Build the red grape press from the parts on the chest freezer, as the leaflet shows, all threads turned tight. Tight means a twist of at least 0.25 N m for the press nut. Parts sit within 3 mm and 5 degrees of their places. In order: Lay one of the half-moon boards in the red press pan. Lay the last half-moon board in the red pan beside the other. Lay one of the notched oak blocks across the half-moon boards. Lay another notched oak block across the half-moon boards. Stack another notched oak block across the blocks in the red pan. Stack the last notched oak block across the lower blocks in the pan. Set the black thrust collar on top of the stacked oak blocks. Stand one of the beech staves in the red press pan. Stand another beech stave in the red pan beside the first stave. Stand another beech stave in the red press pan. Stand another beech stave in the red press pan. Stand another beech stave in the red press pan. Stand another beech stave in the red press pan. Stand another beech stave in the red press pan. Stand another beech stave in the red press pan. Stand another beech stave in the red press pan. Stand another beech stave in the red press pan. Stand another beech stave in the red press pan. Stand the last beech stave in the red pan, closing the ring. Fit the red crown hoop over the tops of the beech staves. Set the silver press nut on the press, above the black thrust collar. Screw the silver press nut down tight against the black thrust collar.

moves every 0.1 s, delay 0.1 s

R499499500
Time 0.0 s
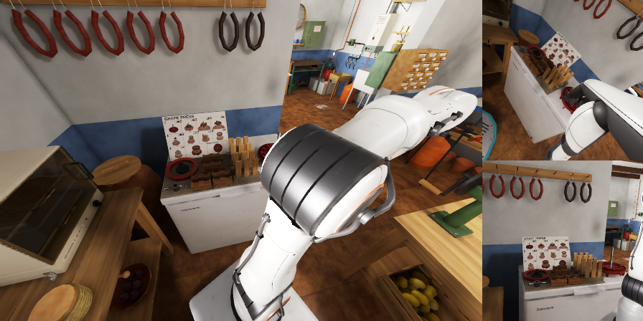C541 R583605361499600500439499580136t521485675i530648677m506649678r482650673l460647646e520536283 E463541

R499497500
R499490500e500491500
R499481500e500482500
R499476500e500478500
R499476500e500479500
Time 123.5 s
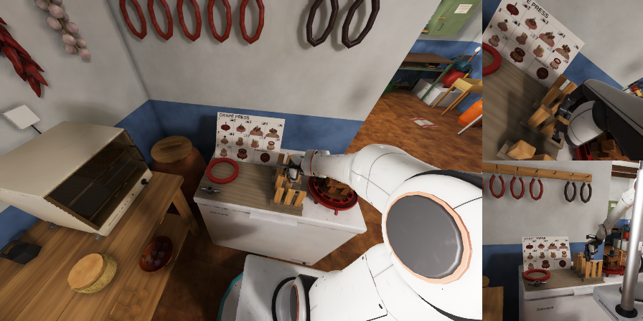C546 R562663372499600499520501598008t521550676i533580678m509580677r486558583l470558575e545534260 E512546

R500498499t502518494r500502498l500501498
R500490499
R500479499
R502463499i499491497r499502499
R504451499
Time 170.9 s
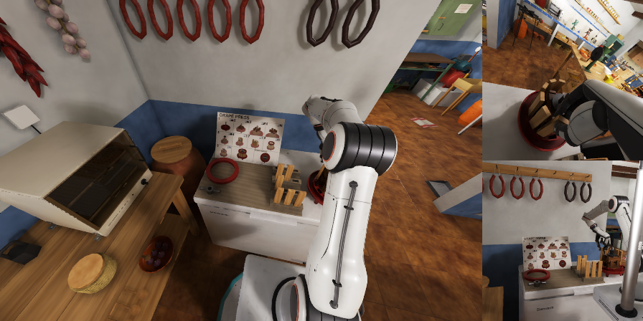C546 R606649389502600499575498434008t522551676i534581678m508582678r486561579l469559572e556557310 E512546

hold
hold
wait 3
Rt502519494i497489497m500491496
R501498498
R500496498
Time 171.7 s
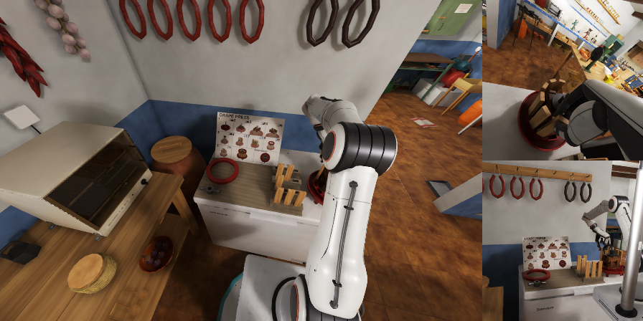C546 R606649389502600499575498434009t522551676i534581678m509582678r486561579l469559572e556556310 E512546

R499496498
R498497497t502517494i499490496m499492496
R499499497t502516495i499491496m500493497
R500500498t502515495
R500501499
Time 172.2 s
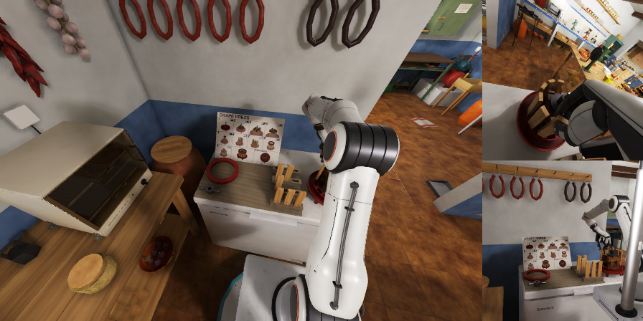C546 R606648388502600499575498434009t521551676i534580678m509581677r486561579l469559572e555556309 E512546

R500502499t502516495m499493497
R500502499t502517495
R500502499
R500502499
R500502499
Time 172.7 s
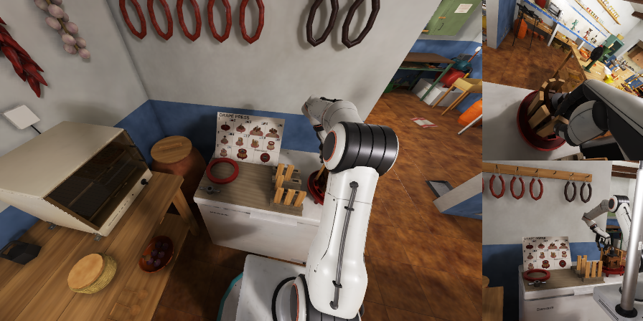C546 R606650388502600499575498434009t522551676i534581678m509582678r486561579l469559572e555556309 E512546

R500503500499501500500
R501504501498502500500
R501504501498502501500
R501504500
R500505499
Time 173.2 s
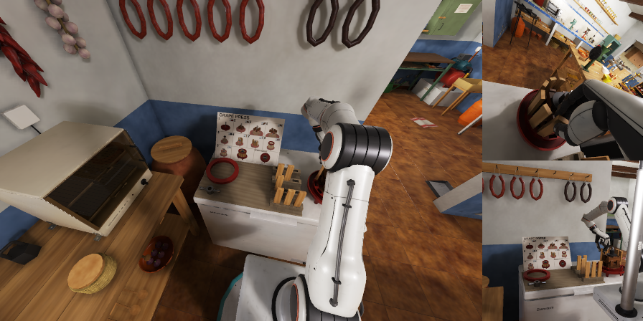C546 R606652388501600497574497433009t522551676i534581678m509582678r486561579l469559572e556559312 E512546

R500505499
R500504499
R500504499
R500505499
R500505499
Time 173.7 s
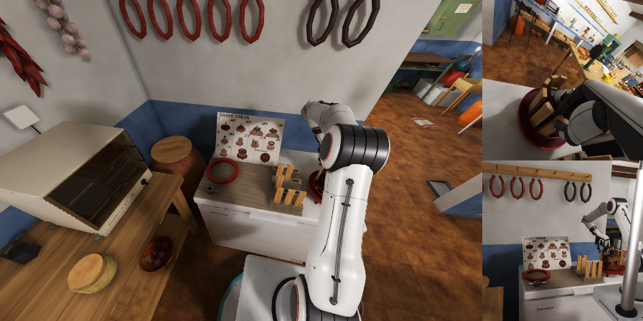C546 R606655388501600497574497432009t522551676i534581678m509582678r486561579l469559572e556559313 E512546

R500504499
hold
R500499499
hold
hold
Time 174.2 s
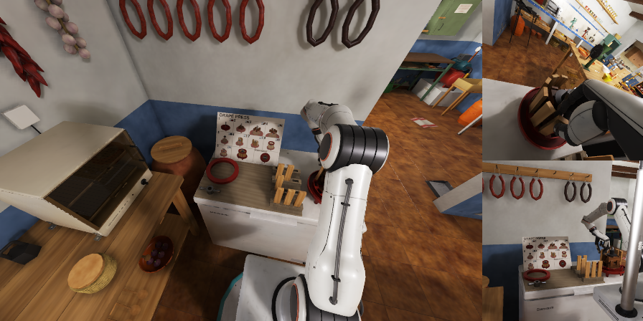C546 R606655389501600497574497432009t522551676i534581678m509582678r486561579l469559572e556560313 E512546

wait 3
Rt501512496i499494498m500495497
R500499499t500503499i500498499m500498499
Rt500499500i500501500m500501500
Rt500499500i500501500m500501500
Rt500498500i500502500m500502500
R500497498t500498500i500502500m500502500
R498490496500502500500t500494500i500507500m500506500r500499502l500499502
R494482493500505500500t500489500i500512500m500511500r500499505l501498505
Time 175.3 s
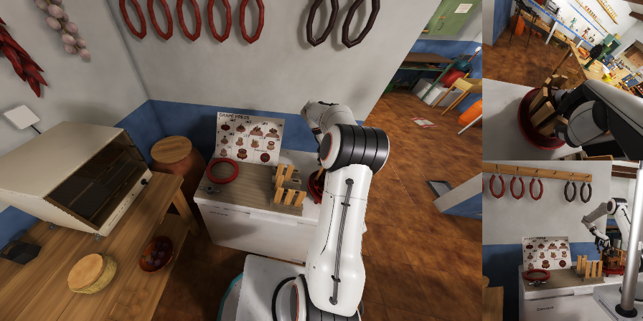C546 R606655388501600497573497432015t521548676i534584678m509585678r486561579l469559572e556560313 E512546

R484481482500513500500t500490500i500511500m500511500r500498505l501496506
R473486470501522500500r500498509l501498507
R463494460501529500500r500499506
R458499455500534501500r500500505l500500504
R457502453500536501500r500500503
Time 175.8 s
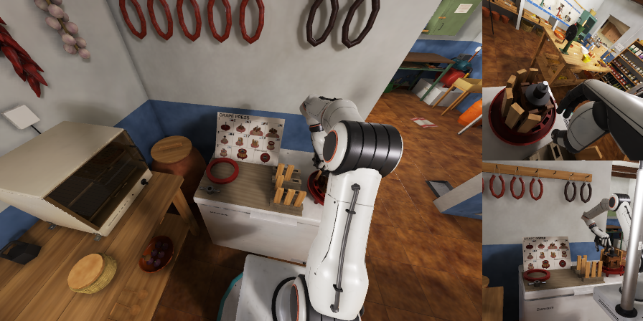C546 R593648375501600499544499410038t521537676i534596678m509597678r486558590l469556581e554554307 E512546

R457502452500536501500r500500503l501500503
R459503455500533502500r500499502l501500502
R463505460500530502500r500499502
R475511472499521502500
R487514484499511502500
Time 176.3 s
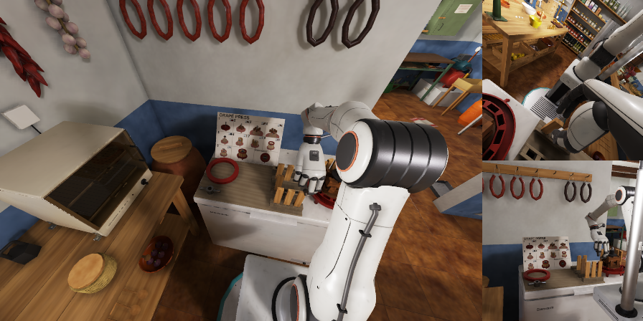C546 R571650353502600501485501401038t521537676i534596678m509597678r486557594l470556584e552545294 E512546

R495510493499505502500
hold
hold
R500507498t500502500i500498500m500498500
R500514498500499501500t500508500i500493500m500492500
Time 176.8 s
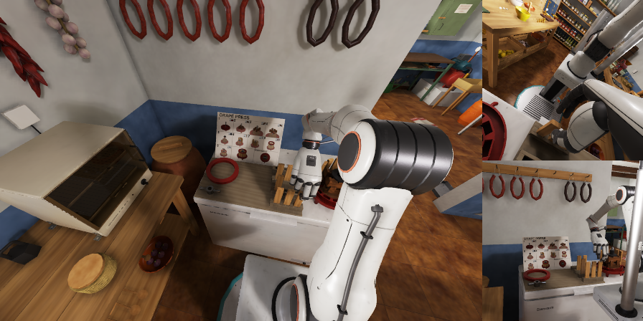C546 R569654350500600500479500402038t521537676i534596678m509597678r486557594l470556584e552544293 E512546

R501518498t500511500i500489500m500488500
R501518499500500501500t500511500i500489500m500488500
R500513499m500498500
R500506499t501507498i499497499m500496498r500500498l500500499
R500502499t500499500i500499500m500498500r499500500l500500501
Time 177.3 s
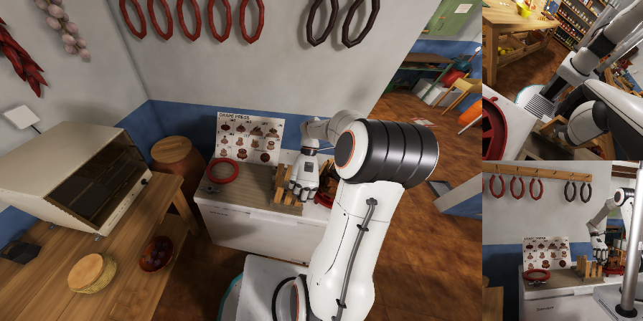C546 R569663350499600499479499402013t521549677i534583678m509585678r486557594l470556584e553546296 E512546

Rt500503499i499498499m500498499l501500500
Rt501516495i499491497m499494497r500501498l501500498
Rt503530489i497486495m499488494r500500496l501500496
Rt504533487i497485495m499486494r500500496
Rt504531487i497484494r500500496l501501496
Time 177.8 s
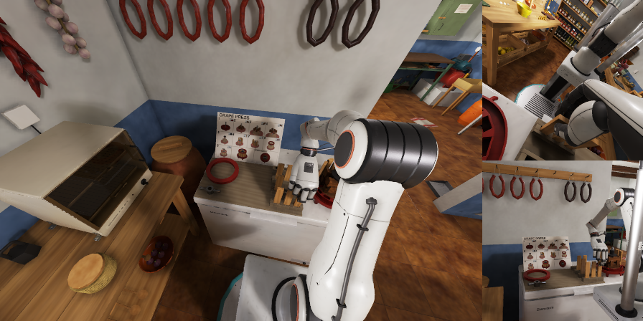C546 R569663350499600500479499402008t521553675i533582677m509583677r486557590l470556581e553547297 E512546

Rm499486494r500500496l501501496
Rt503528488r500501496
Rt503527489i497485494m499487494r500501496l500501497
Rt503525490i497486495r500501496l500501497
Rt503524491m499488495r500501496l500501497
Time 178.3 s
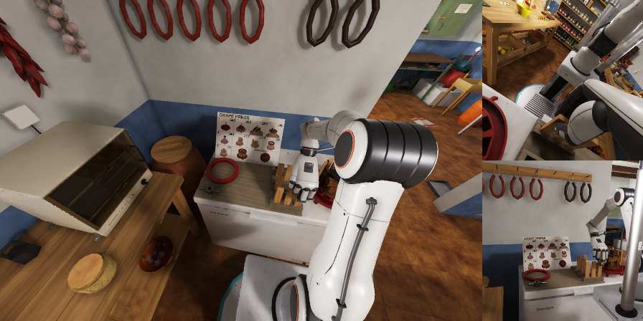C546 R569663350499600500479499402008t521553675i533582677m509583677r486557585l470557576e553547297 E512546

Ri498487495r500501497l500501497
R500497499t503523491m499489495r499502498
R500489499t503523492r499502498l500501498
R501479499t502522492i498488496
R502466498r500502499
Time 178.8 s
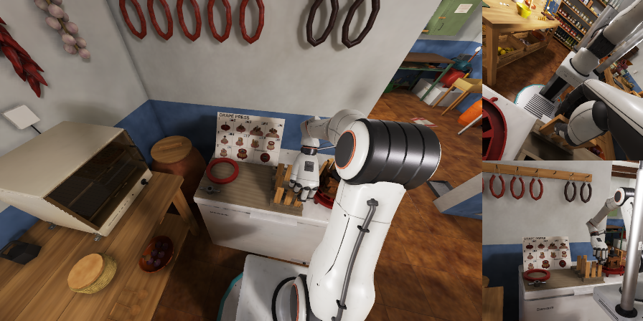C546 R569660350499600500479499402008t521552676i533582677m508582677r486560580l469559572e553546296 E512546

R505458496500498500500
R517463487500493499500
R532475478499488499500
R547487473498482500500
R558495473498478499500
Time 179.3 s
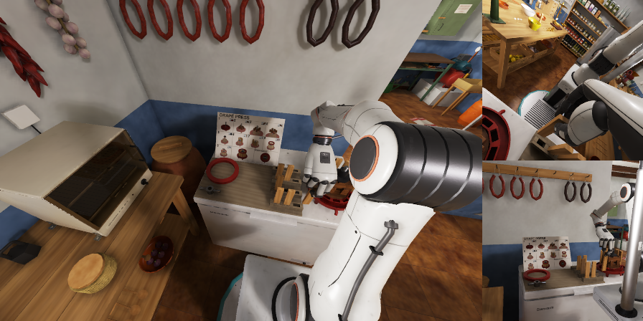C546 R579643344499600500493500400008t521552676i533582678m508582677r486561580l469559572e552541285 E512546

R561500479498476498500
R559500489499475498500
R558500500499475498500
R558499508499475498500
R557499519499475497500
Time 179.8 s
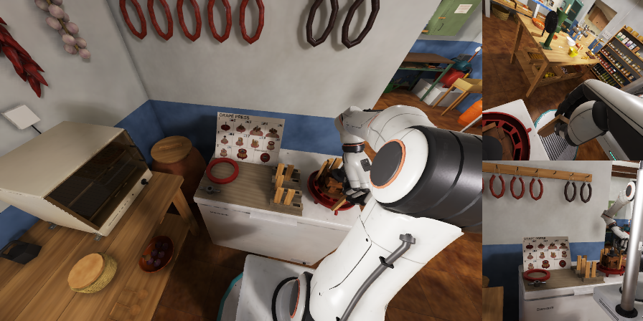C546 R610643338498600499537500407008t521552676i533582678m508582677r486561580l469559572e555539280 E512546

R555499528499476497500
R551501536500477497500t502521493m500490496
R544503538501479497500
R531507529501485498500t502521492
R518510518501491498500
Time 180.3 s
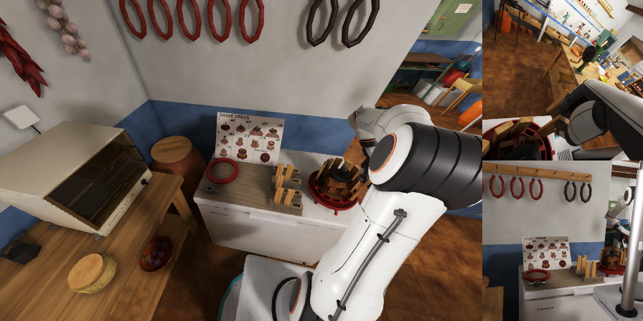C546 R637644354500600498571499430008t521552676i533582678m509582677r486561580l469559572e562544289 E512546

R508507508
R502502503t502520493i498489496
hold
R499499499501499499500
R500499499
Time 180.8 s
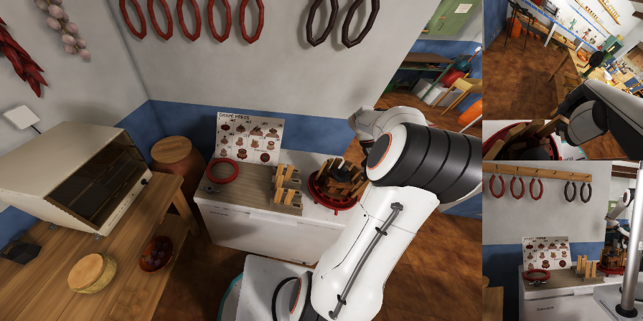C546 R640647358501600498575498434008t521552676i533582678m509582677r486561580l469559572e565546292 E512546

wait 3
R499499499
hold
hold
R499500499
hold
hold
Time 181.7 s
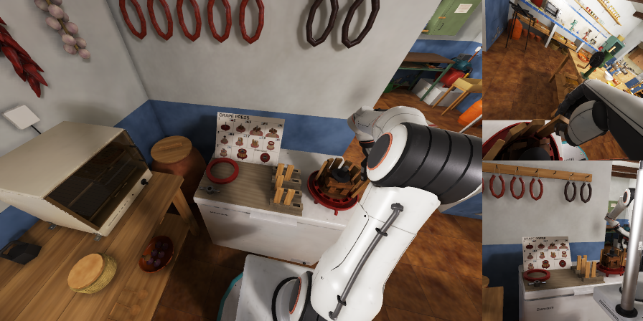C546 R640647358502600499575498434008t521552676i533582678m509582677r486561580l469559572e564546292 E512546

R499499499
R497500501
R496501502500501500500
R496502503
R498502502
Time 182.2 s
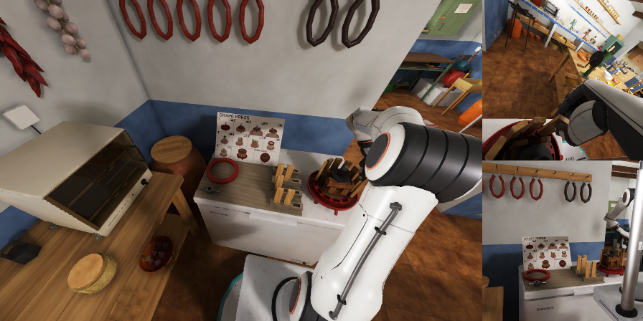C546 R639648359502600499574498433008t521552676i533582678m509582677r486561580l469559572e564547292 E512546

R499501500
R500500499
R500500499
R500501499
R499502498
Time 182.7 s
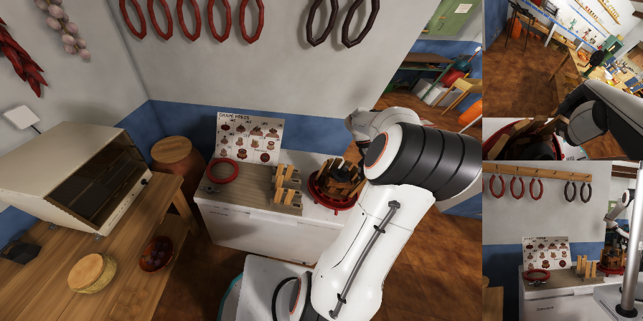C546 R638649360501600499575498433008t521552676i533582678m509582677r486561580l469559572e564547293 E512546

R499502498
R500502499
R500502499
R499502499
R499502499500501500500
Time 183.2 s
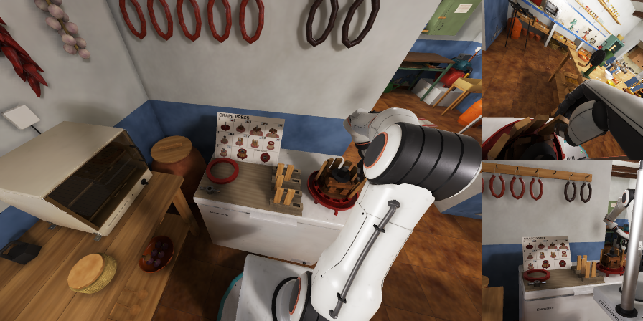C546 R638650360502600499575498433008t521552676i533582678m509582677r486561580l469559572e565547294 E512546

R499504500499502500500
R500505501
R500505501
R500504499500500500500
R499504499
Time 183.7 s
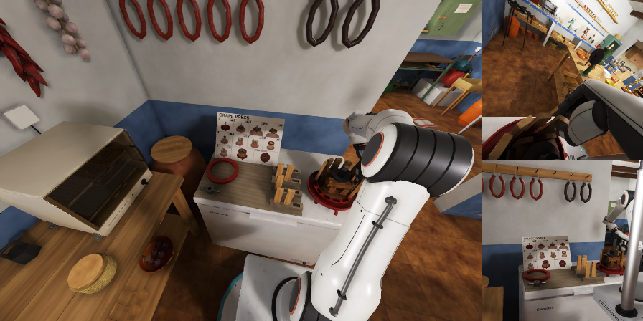C546 R638653360501600498573497432008t521552676i533582678m509582677r486561580l469559572e566549296 E512546

R499504499
R500505499
R500505499
R499505499
R499503499
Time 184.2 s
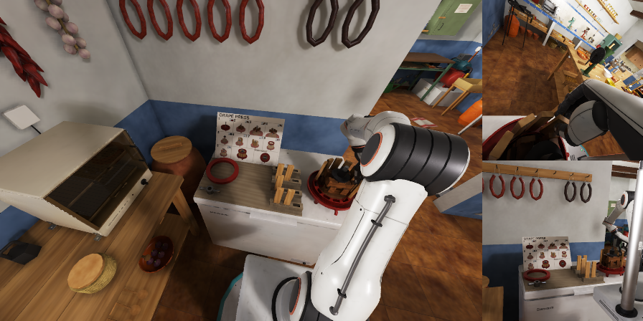C546 R638656360502600497573497432008t521552676i533582678m509582677r486561580l469559572e566550297 E512546

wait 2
Rt500510497i499494498m500495498
R499501499t501500500i500499500m500499500
Rt500499500i500501500m500501500
Rt500499500i500502500m500502500
R500501499t500499500i500503500m500503500
R500499499t500498500i500503500m500503500
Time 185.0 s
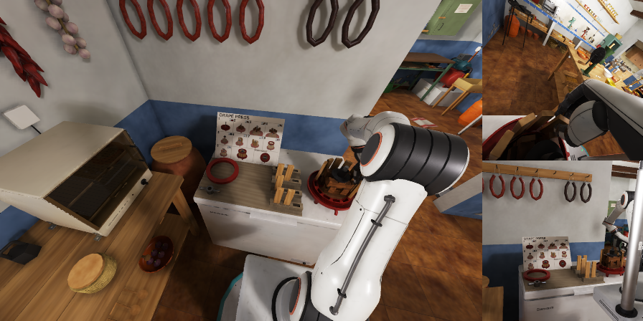C546 R638656360501600498573497432012t521550676i533584678m509584677r486561580l469559572e566550297 E512546

R499491499499501500500t500490500i500509500m500508500r500497504l501498505
R497481499t500484500i500511500m500510500r500496505l500498504
R491469498500503500500t500488500r500498509l501497508
R482462496500506500500t500495500r500499506l500499505
R466464496501512500500m500502500
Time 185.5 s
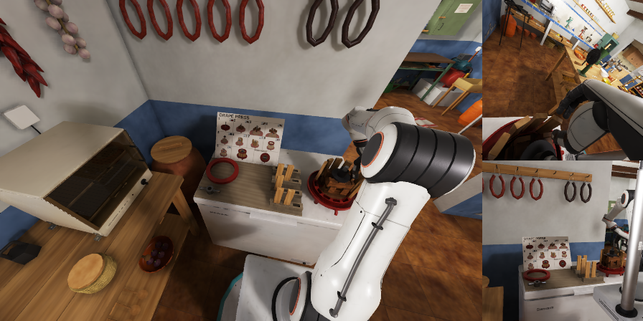C546 R636647360501600497571497429038t521536676i533595678m509595677r486558587l469556579e565548295 E512546

R452474495501517501500r500500503l500500502
R443488494500520501500r500500503l501500502
R439497494500522501500i501500500r500500503l501500502
R438506494500522502500r500500503l501500502
R438511493500523502500l500500502
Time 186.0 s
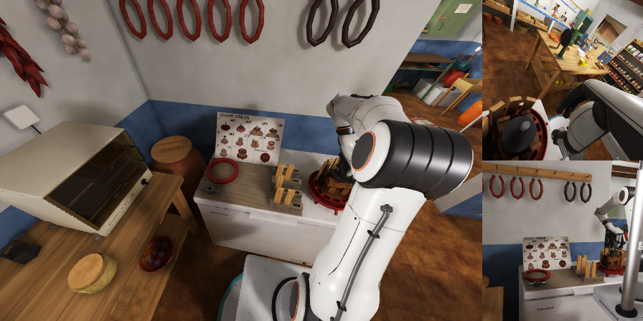C546 R608638358502600499543498410039t521536676i534596678m509597677r486557592l470556582e557545292 E512546

R439513493500522502500
R439514493500522502500
R440514493500522502500
R440516492500522502500
R444516493501520502500
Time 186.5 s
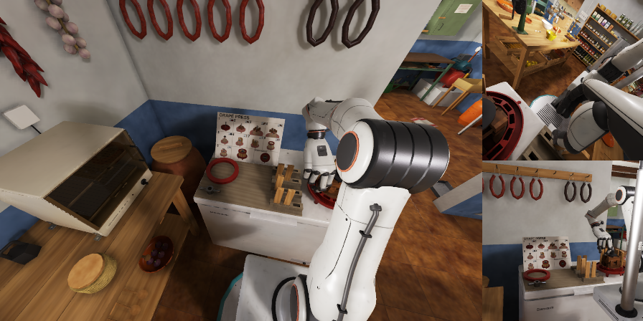C546 R575645355502600499503499400039t521536676i534596678m509597677r486557594l469556584e551545293 E512546

R452516494501517502500
R467515495501512503500
R481514497501507503500
R492508498
hold
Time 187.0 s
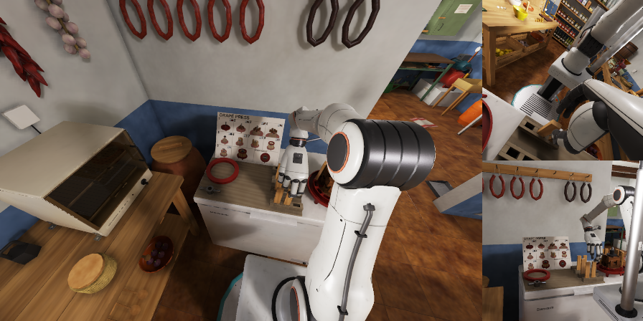C546 R557653353501600499480500402039t521536676i534596678m509597677r486557594l469556584e548545294 E512546

hold
hold
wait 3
R501500499
hold
hold
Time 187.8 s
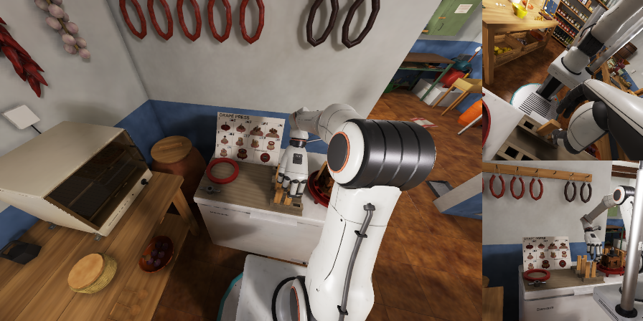C546 R557654353500600500480500402039t521536676i534596678m509597677r486557594l469556584e548545294 E512546

hold
R501506498t500504500i500495500m500495500
R501513498t500510500i500490500m500490500
R501518498t500510500i500489500m500489500
R501518499t500509500i500489500m500489500
R500512499t500509500i500495500m500496500
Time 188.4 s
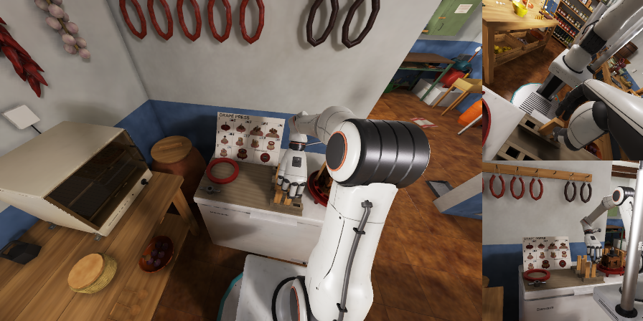C546 R557659353500600500480500402022t521544676i534587678m509588678r486557594l469556584e548546296 E512546

R500506499t500502500i499496500m500495500
Rt500498500i499499500m500499500
Rt501509496i498493497m500493497r500500498l501500499
Rt503523492i498488496m499490495r500500496l501501496
Rt504529489i498486495m499488494r500500496
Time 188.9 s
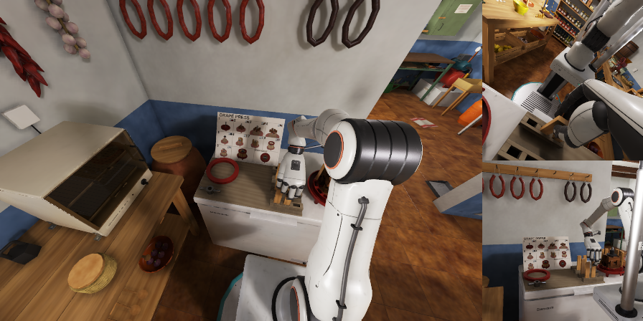C546 R557663353500600500480500402011t521548676i533581678m509581677r486557594l470556584e549547297 E512546

Rt504529489i497486495m499487494r500500496l501501496
Rt503528489i497486494r500500496l501501497
Rt503526490m499488494r500500496l500501497
Rt503525491i498487495r500501496l500501497
Rt503524491m499489495r500501496l500501497
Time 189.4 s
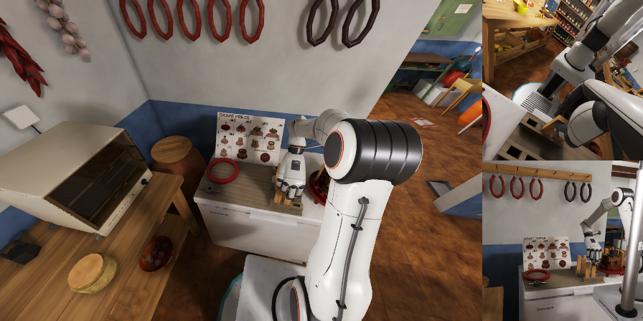C546 R557663353500600500480500402008t521551675i533580677m509580677r486557587l470558578e549547297 E512546

hold
Rt503522492i498488495m499490495r499501496l500501497
Rl500501497
R500498499t502521493i498489496r499501497
R500491499m500491496r500502498l500500499
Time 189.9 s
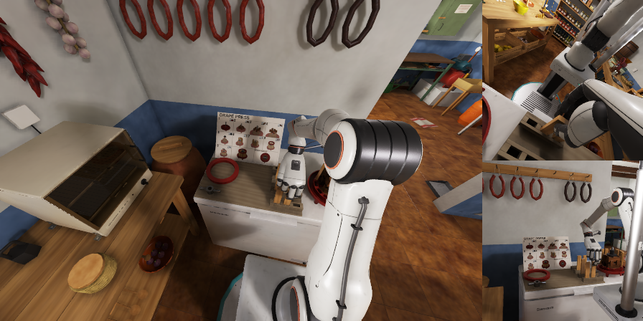C546 R557663353500600500480500402008t521551675i534580677m508580677r486559581l469559573e549547297 E512546

R501482499
R502471498
R506464498500499500500
R519467498499496500500
R535475498499493500500
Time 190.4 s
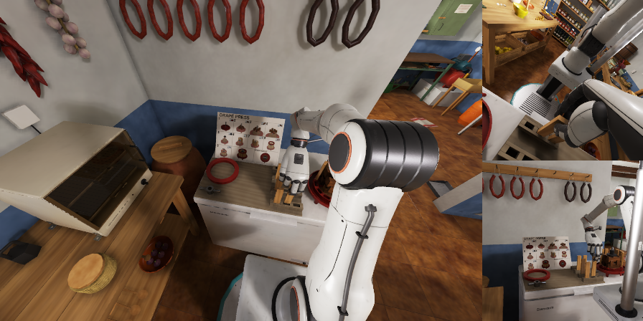C546 R558651353499600500481500402008t521551675i534580678m509581677r486560579l469560572e548544293 E512546

R549486498499491499500
R557492498499489499500
R561495497499487499500
R562495497499487498500
R563495497499487498500
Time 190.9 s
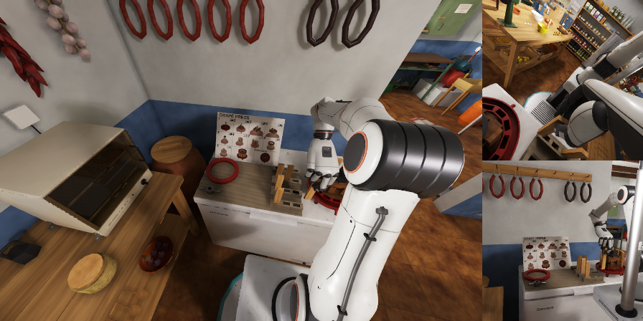C546 R583643352498600500499500400008t521551675i534580678m509581677r486560579l469560572e554544291 E512546

R562495497499487498500
R561495497499488498500
R559495497499488497500
R554500497500489497500
R544507498500490498500
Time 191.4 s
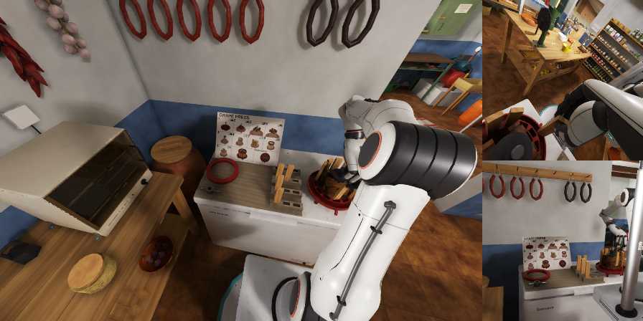C546 R616641351499600498522499402008t521551675i534580678m509581677r486560579l469560572e562547294 E512546

R528512498500494498500
R514514499500497498500t502520493r499501500
R504510499
hold
hold
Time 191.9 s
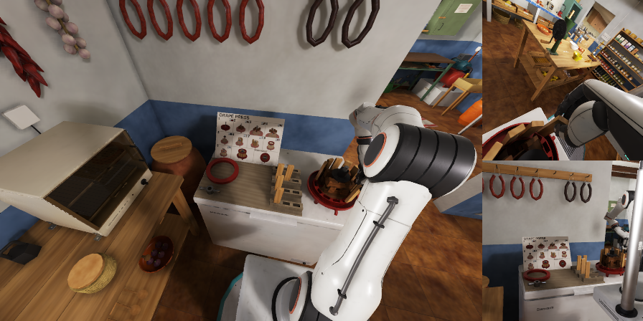C546 R629646351500600498531498405008t521551675i534580678m509581677r485561579l469560572e567549296 E512546

hold
hold
R499500501
R499501503
R499501504
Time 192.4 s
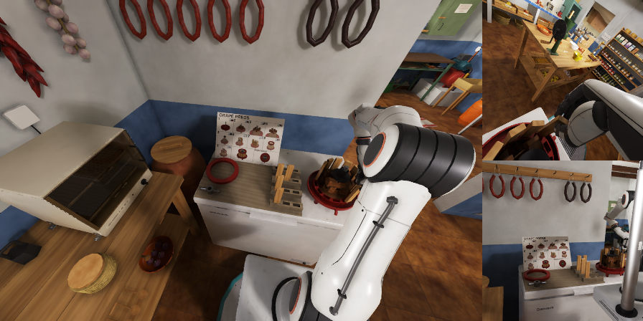C546 R629647351501600498531498405008t521551675i534580678m509581677r485561580l469560572e567549296 E512546

R498501504
R498501504
R499501503
R500501501
hold
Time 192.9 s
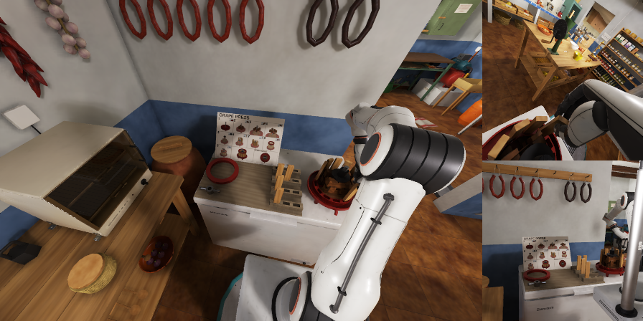C546 R629648354501600498531498405008t521551675i534580678m509581677r485561580l469560572e567551298 E512546

R499500498
R499501499
R500502499
R500503499
R500503498
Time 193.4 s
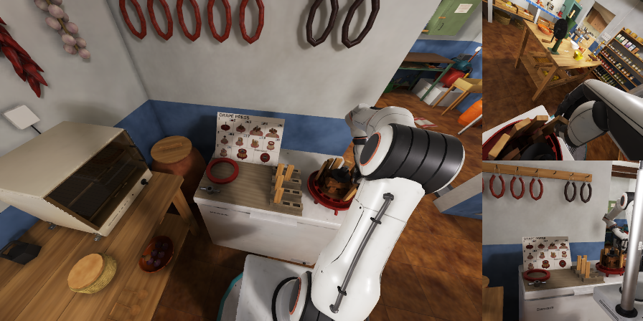C546 R629649354501600498531498405008t521551675i534580678m509581677r485561580l469560572e567551298 E512546

R500502499
R500501499
R500502499
R500504498501501500500
R501505497501501501500
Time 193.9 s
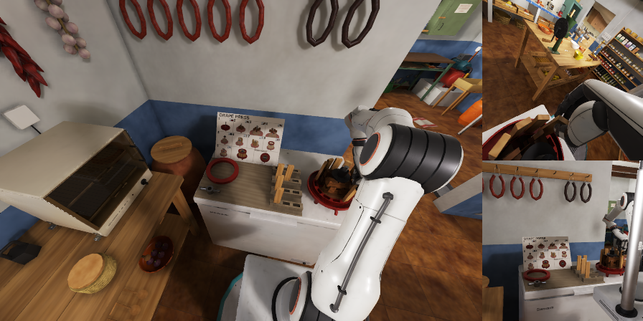C546 R629651354501600498531498405008t521551675i534580678m509581677r485561580l469560572e568551299 E512546

R500504498
R500504499
R499505499
R500505499
R500504499
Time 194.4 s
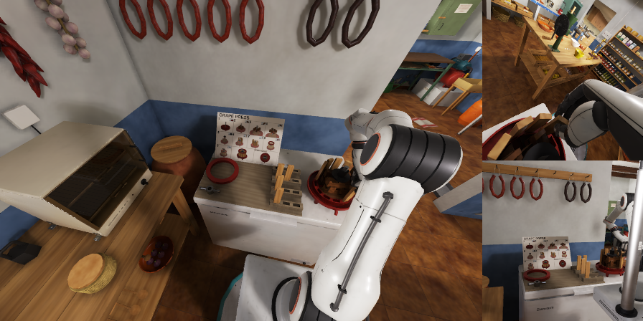C546 R629654353500600499531499405008t521551675i534580678m509581677r485561580l469560572e568552299 E512546

R500504499
R499505499
R499503499
R499502499
Rt503521492m499490495
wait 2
Rt501511497i499494498m500495498
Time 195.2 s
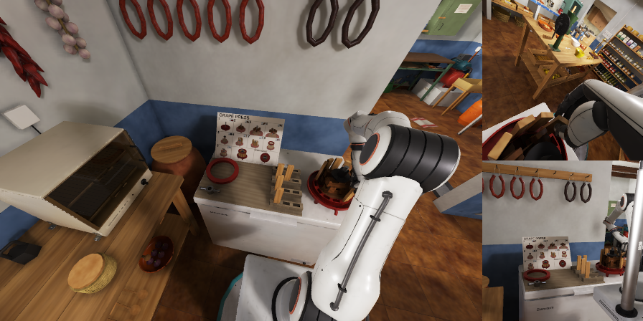C546 R629656354500600499531499405008t521551675i534580677m509581677r485561580l469560572e569553300 E512546

R500501499t500500501i500500501m501500500
Rt500499500i500501500m500501500
Rt500499500i500502500m500502500
Rt500499499i500502499m500502500
R499497499t500498500i500503500m500503500
R498490498t500491500i500510500m500510500r500497504l501497503
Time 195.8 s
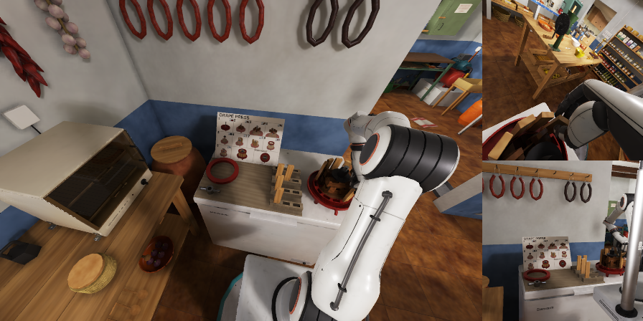C546 R629656353500600499531499405014t521548675i534583678m509583677r485561580l469560572e569553300 E512546

R497481499t500489501i500513501m500512501r501496505l500498504
R489472499500502500500m500510501r500500507l501497508
R477468500500504500500i500505500r500499505l501500505
R461475500500507500500l501500503
R448486500500509500500r500500503l500500502
